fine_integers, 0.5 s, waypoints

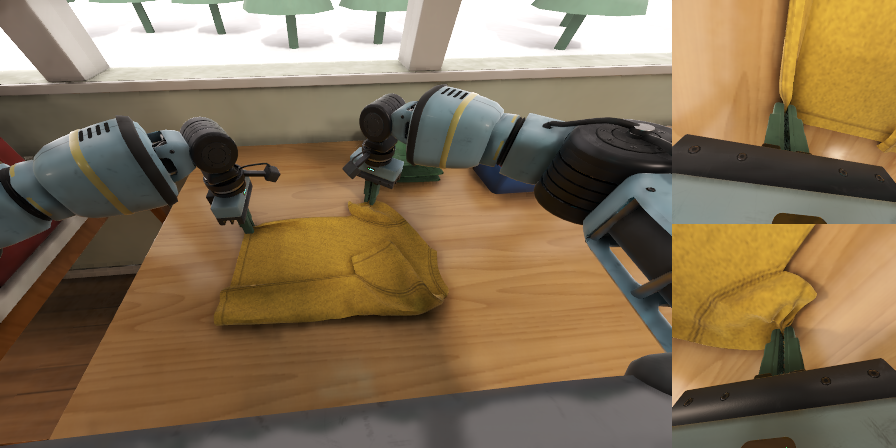R 632 -133 14, -1 0 -100, 61 79 0, 4. L 564 167 14, 0 -1 -100, -100 0 0, 3. Base. Head -5 50. Camera 216 -7 419, 64 -6 -77, -9 -100 0
63221,-13339,1424,-10094,-29666,-25,373,56413,16704,1438,22246,-22138,96,310,0,0,0,-885,8740

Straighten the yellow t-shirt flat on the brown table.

63144,-13634,2315,-10545,-29555,57,0,56249,16719,1537,22217,-22118,25,545,-3,-3,-1,-885,8737
